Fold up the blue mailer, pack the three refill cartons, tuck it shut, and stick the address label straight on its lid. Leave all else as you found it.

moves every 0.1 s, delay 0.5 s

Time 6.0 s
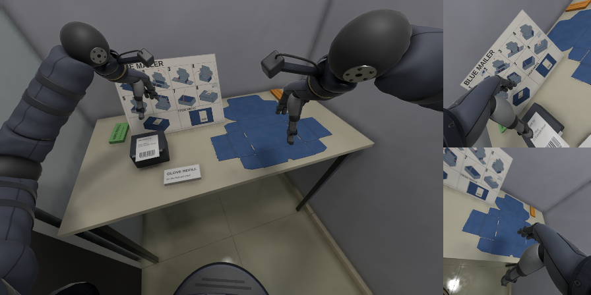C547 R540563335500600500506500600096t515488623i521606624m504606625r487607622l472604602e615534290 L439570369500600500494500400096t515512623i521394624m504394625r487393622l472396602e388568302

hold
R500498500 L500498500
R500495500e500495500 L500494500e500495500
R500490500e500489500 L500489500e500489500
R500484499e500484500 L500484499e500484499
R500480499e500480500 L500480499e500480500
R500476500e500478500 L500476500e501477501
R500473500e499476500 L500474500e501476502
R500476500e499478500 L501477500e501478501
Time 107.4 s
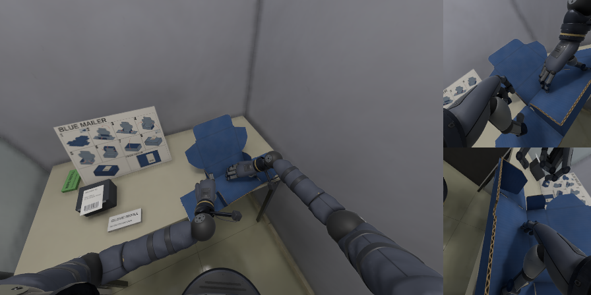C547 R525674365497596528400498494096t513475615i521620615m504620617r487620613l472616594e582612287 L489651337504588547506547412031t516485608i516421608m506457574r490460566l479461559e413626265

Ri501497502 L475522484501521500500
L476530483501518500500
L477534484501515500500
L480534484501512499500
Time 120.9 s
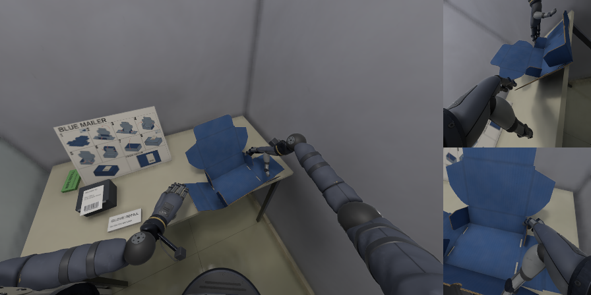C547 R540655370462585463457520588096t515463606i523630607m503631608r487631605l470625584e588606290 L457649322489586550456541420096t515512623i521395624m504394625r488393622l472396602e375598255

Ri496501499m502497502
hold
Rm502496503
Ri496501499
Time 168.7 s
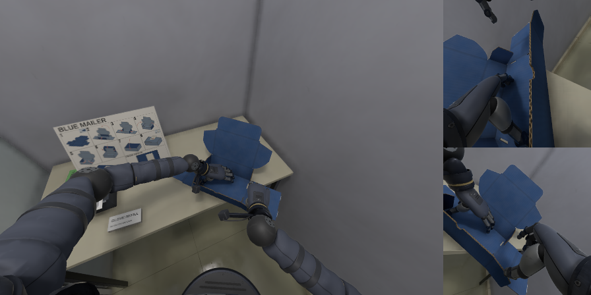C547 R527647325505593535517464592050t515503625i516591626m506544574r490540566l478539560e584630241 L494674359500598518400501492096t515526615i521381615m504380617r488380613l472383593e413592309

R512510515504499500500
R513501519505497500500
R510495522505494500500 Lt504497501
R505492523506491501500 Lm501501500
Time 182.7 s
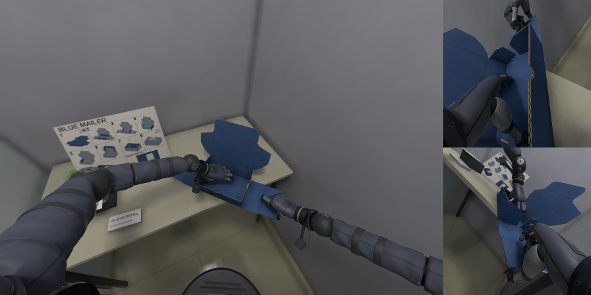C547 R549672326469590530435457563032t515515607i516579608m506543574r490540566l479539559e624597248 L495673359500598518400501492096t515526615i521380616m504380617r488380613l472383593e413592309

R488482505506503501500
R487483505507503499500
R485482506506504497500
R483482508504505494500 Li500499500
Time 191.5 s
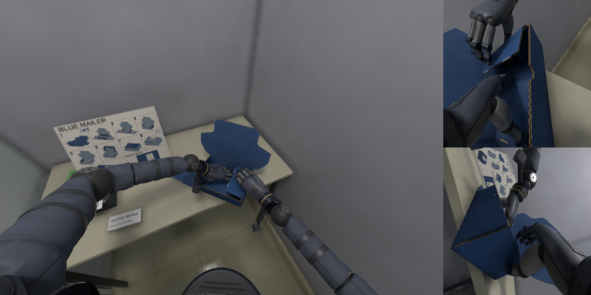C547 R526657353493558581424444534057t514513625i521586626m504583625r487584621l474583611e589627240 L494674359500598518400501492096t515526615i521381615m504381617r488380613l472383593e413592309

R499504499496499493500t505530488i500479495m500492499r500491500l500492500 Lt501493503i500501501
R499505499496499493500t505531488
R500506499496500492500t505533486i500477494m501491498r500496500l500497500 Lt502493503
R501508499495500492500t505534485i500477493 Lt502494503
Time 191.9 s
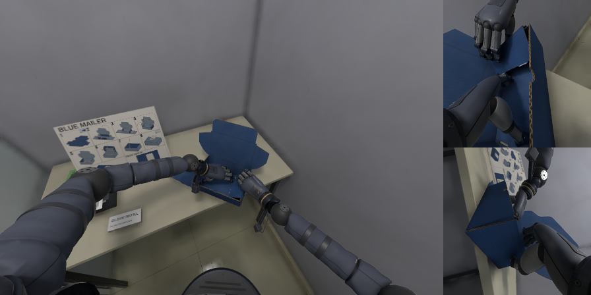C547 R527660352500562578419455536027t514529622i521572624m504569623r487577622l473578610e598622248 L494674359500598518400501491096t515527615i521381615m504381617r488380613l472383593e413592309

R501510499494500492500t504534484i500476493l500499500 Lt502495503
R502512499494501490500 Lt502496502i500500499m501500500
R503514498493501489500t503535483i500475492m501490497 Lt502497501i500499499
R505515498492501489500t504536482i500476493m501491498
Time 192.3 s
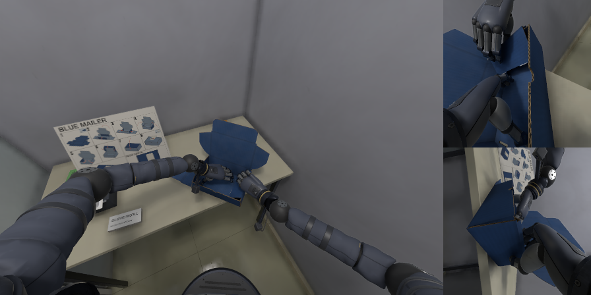C547 R528660353506565576414465538024t515530623i520571625m503566623r487566622l472568609e604615258 L494673359500598518400501492096t514526615i521381616m503381617r488380613l472383593e413592309

R507517498492501488500 Lt502497502
R509518498491501486500 Lt502495503i500501501m501501501
R510519498491502485500 Lt502494503i500502501
R510520498492502489500e497493514
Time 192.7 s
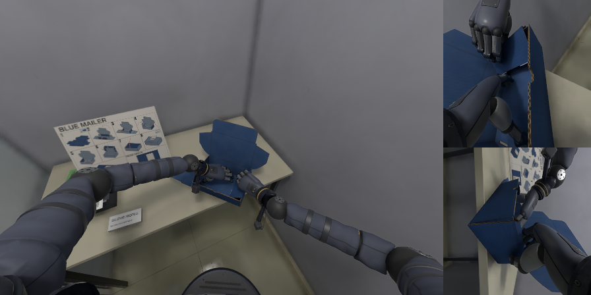C547 R528660353514567573411476539024t516530623i520571625m504566623r487564621l472567609e606611265 L494674360500598518400501491096t513526615i521381615m503381617r488380613l472383593e413592309

Re498496508 Lt503495503
R510521498 Lt503496502
Li501500500
hold
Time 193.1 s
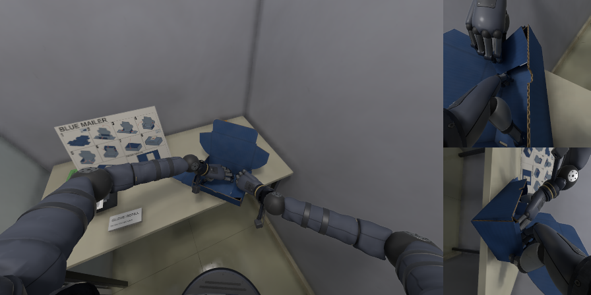C547 R528659353522568569408491539023t517533623i518573625m503567624r487564621l472567609e607606272 L494674360500598518400501492096t512526615i521381615m503380617r488380613l472383593e414593310

Lm501501500
Lt502496502
hold
R509519499495503496500t502532484i502474493r500501500
R506511500497503501500t500519492i502482496m501497499r500506501l500505501 Lt502495503
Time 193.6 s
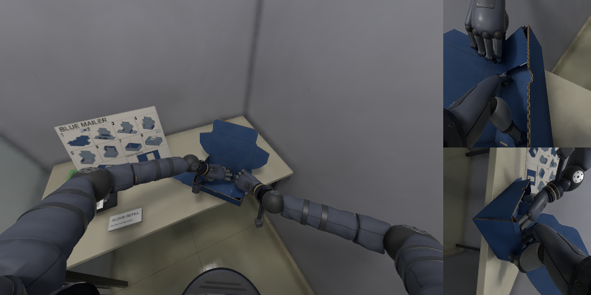C547 R528659353524568569408494538023t518533623i517574625m503567624r487564621l472567609e607604276 L495674360500598518400501492096t513525615i521381615m503380617r488380613l472383593e414593309

R502504501499502506500t498495500i502498500m501508501r500512501l500511500 Li500501501
R500502502500501507500t497480501i502508500m501513501r500512500l500516500
R498502502502501507500t497477501i502510500m501516501r500512499l501511499 Lt502494503
R498502502502501507500t498480501i502511500m500510500r500509499l500507500
R498501502503501508500t500492500i503507500m500504500l500504500 Lt502495502
R499502501503501508500t500499500i503504500
R499502500503500507500i503502500 Lt502496502i499500500
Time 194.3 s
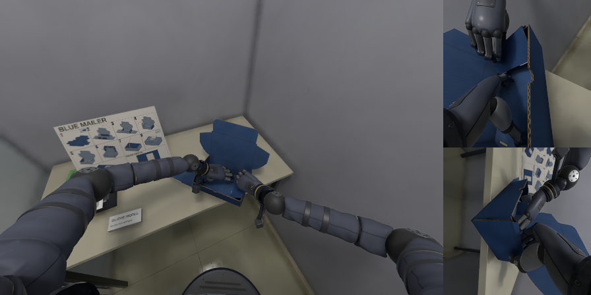C547 R528659352520569569409488539024t517532623i518573625m503568624r487570622l472571610e608605272 L494673359500598518400501492096t513526615i521381615m503381617r488380613l472383593e413592309

R499501501503500507500
R499502501503500508500i501499500
R499502501504500508500i500498500
R500501501504500507500i500497501
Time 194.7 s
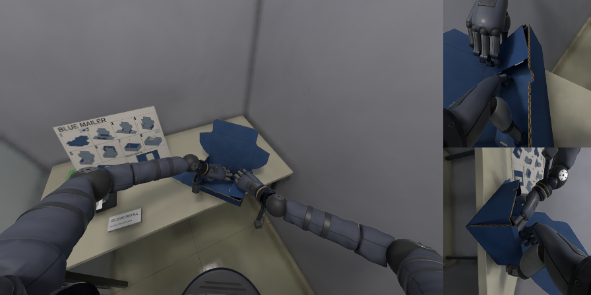C547 R527659353513569572411476539060t514509624i520585625m504583625r487583621l472584610e607609267 L494673359500598518400501492096t513526615i521381616m503381617r488380613l472383593e413592309

R500501501503500506500 Lt502497502
R500501501502500505500i499497501
R500501501501500503500
R500501501t501501500
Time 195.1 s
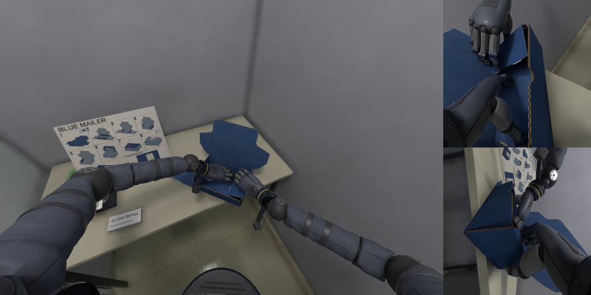C547 R526660353505566575415464538060t515510624i523586625m504583625r487583621l472585610e604614260 L494674359500598518400501492096t513526615i521381616m503380617r488380613l472383593e413592309

Lt502497501i500499499
Ri499498499
hold
Lt502496502i500501501
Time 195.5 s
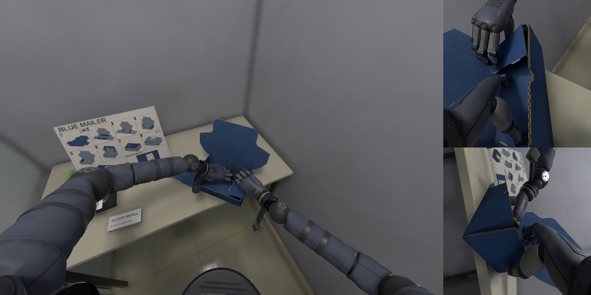C547 R526660353499563578418454536058t514510624i522584626m504583625r487583621l472585610e599620251 L494674359500598518400501492096t513526615i521381616m503381617r488380613l472383593e413592309

Rt502502501i500498500 Lt502495503
L500503499t502500501i500498499m500498499r500497498l499497497
L499499499t502506496i500493495m500492495r500492494l498494494
L499493499t501510492i501490492m501492494r500492493l498492491
L500486499t501509492m501491493r500492493
L500477500r500496496
L500470500t501502498m500496497
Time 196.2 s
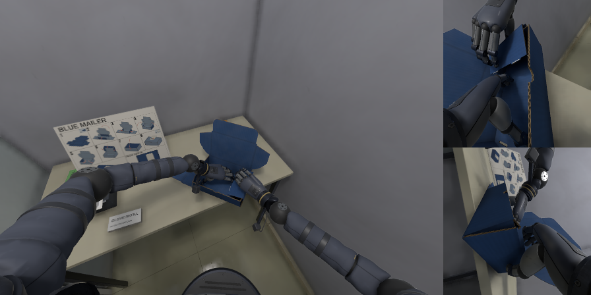C547 R526660353498562578419454535058t514510624i521583625m504583625r487583621l472585610e599621250 L494674359500598518400501492096t513526615i521381615m504380616r488380613l472383593e413592309

Rt501501499r500497500l500497500 L500466500498498500500m500496497
Rt500505499i500497500m500499500r500494500l500494500 L497465501496495501500t500500499i499498498m500499499e491478506
Rt500506499i501493500m500498500 L495464503494490501500i499495496
L492465504491485500500i499492494
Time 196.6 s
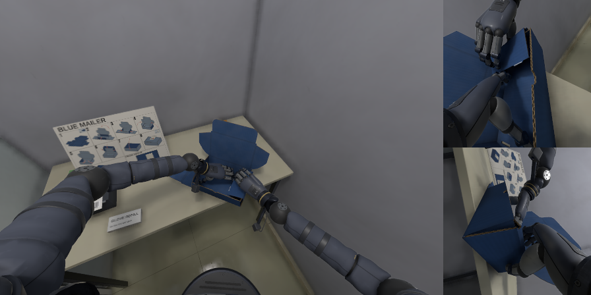C547 R525660353498563578419454535057t515511625i521583625m504583625r487583621l472585610e599621250 L494671358499598517400501492096t514535609i521372609m504373611r487371606l470376584e412591308

Rt500503500i503489500m500498500r500498500 L487473503488481499500
Rt500496500i502497500m500501500r500505500l500505500 L485485502486479498500i500499500
Rt500495500r500506500 L486493503487478496500i500501501
Rt500495500l500505500 L487498503488478494500
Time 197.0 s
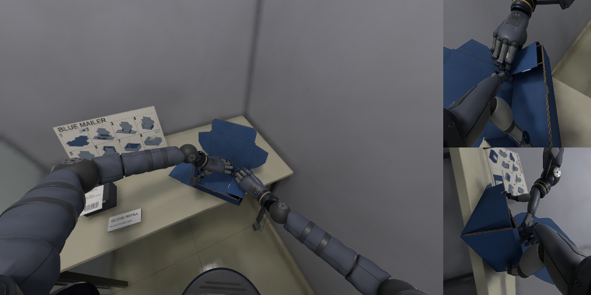C547 R525658353497562579419452534060t516512624i518590625m504583625r487581621l472582610e599621250 L493658358496599514401498488096t515537607i522377611m504371609r487369604l469375583e408583311

Rt500498500 L487501502489478493500
Ri501496500 L487501501490477493500e486500491
Rt500501500 L487502500490477492500e486501490
L487502501489477492500e487503489
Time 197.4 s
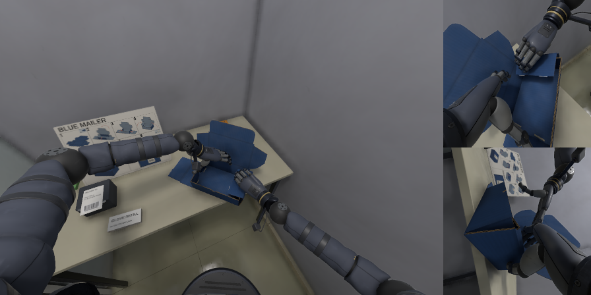C547 R525659353498562578419453535053t515514624i520584625m504581625r487578621l472581610e598621250 L488646359495600496408494462096t515536606i521369606m504370608r487369604l469375583e404577311

Ri501495500 L487503501489478492500e488502490
L487502501490478492500
Ri501494501 L488502500490479493500
L489501500491481494500
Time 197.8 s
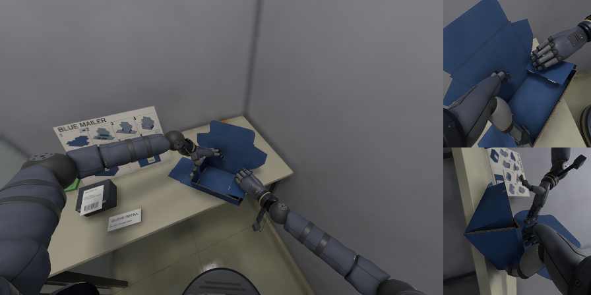C547 R525659353498562578419453535059t515510624i521585625m504582625r487583621l472586610e599621250 L483645359509598480425493434096t515536606i521370607m504370608r487369604l469375583e398577308

L492501500493486495500
Ri500494500 L495501500495491497500
R501503500 L498501500498495499500
hold
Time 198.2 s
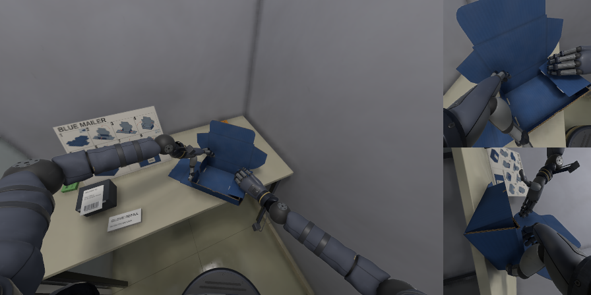C547 R525659353498562578419453535058t515511624i521584625m504582625r487583621l472586610e599621250 L478646359529591471451488414096t515536606i521370607m504370608r487369604l469375583e393578303

L500500500500500500500
hold
hold
Ri501494499 L499503501501500501500t500496505i500505505m500505505r500505504l501504505
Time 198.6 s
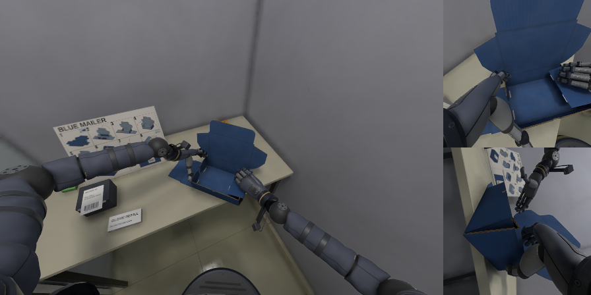C547 R525659353498562578419453535057t515511624i521583626m504582625r487583621l472586610e599621250 L475646360542585469470481406096t515536606i521370607m504370608r487369604l469375583e389579300

L498505502502500501500
L497508502503500502500i500505504m500505504r500505504l501504505
L496510502504500503500t500497502i500502501m500501500r500503503
L497512502503500503500t500498500i500503501m500502500
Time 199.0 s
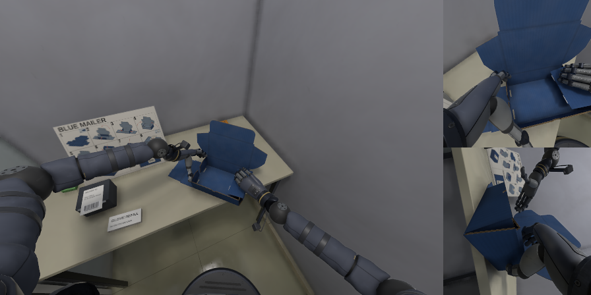C547 R525659353498562578419453535057t515511624i521583626m504582625r487583621l472586610e599621250 L475646359543585470471481406096t515536606i521370607m504370608r487369604l469375583e389579299

L498513502501500502500t501500500i500501501m500501501
Ri500497500 L499513501t500500499i501500500m500500501
L500513500499500501500t500499500i501500500
L500513500500500501500t500498501i500501501m500501500
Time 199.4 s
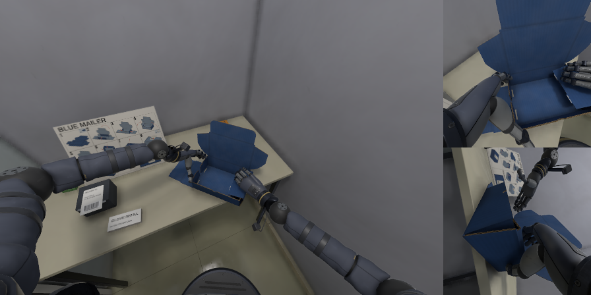C547 R525659353498562578419453535056t515511624i521581625m504582625r487583621l472586610e598621250 L474648360541587472472483406096t515532611i521375611m504374613r487374608l470379588e389579299

L500512499502500500500
Ri501497500 L499511498505500499500
Ri501498500 L499510498507500498500
L499508498506500498500
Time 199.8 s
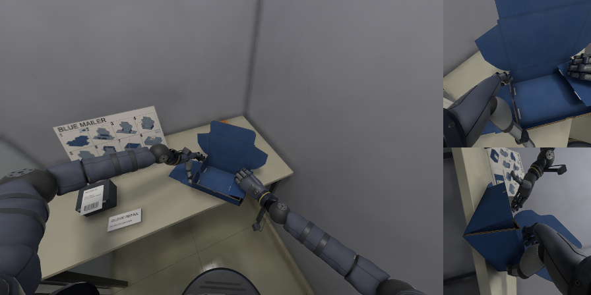C547 R525659353498562578419453535056t515511624i521581625m504582625r487583621l472586610e599621250 L472654361539589474472485405096t515531611i521377612m504375613r488376610l471380589e390581299

L499506498504500498500
L500504499502500499500
Le500498501
Ri500499500
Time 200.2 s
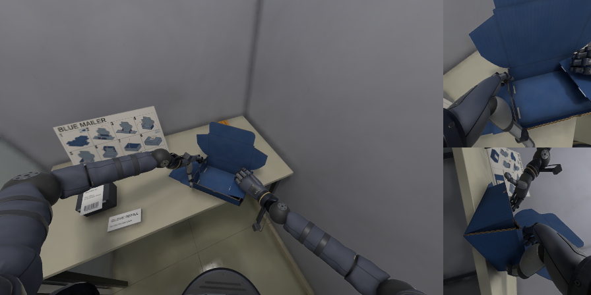C547 R525660353498562578419453535056t515511624i521581625m504582625r487583621l472586610e598621250 L472659361539589478472489405096t515529612i523378613m503376613r488376610l471380589e391584298

hold
Ri500499501
hold
R499501501 L501500501
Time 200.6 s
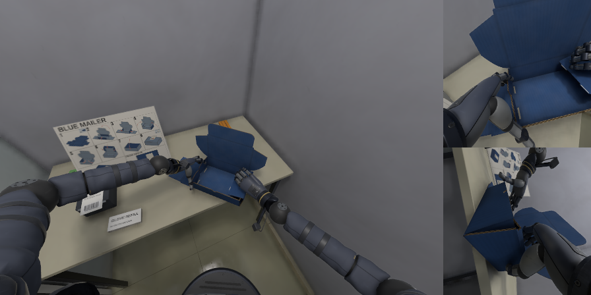C547 R525660353498562578419453535056t515511624i521582625m504582625r487583621l472586610e599621250 L472661360541590485472497404096t515529612i523378613m503376613r488376610l471380589e389586295

R499501502
R499501503 L501500501
R498500503
R499500503
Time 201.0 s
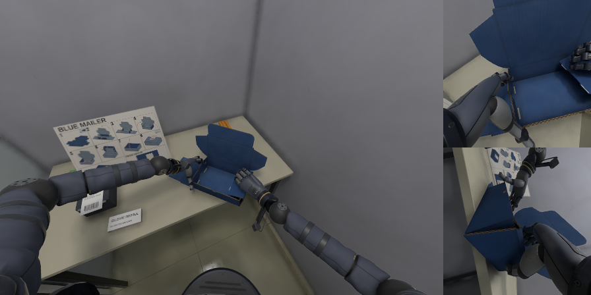C547 R525660353498562578419453535057t515511624i521582625m504582625r487583621l472586610e598621250 L472661360541590485472497404096t515529612i523378613m503376613r488376610l471380589e389586296

Ri501500499
hold
R500500500
Rt500501501
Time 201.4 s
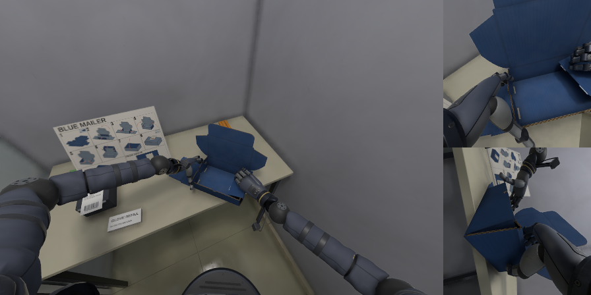C547 R525660353498562578419453535057t515511624i521582626m504582625r487583621l472586610e598621250 L472661361541590485472497404096t515529612i522378613m503376613r488376610l471380589e390586296

hold
hold
R500500499i499500500
hold
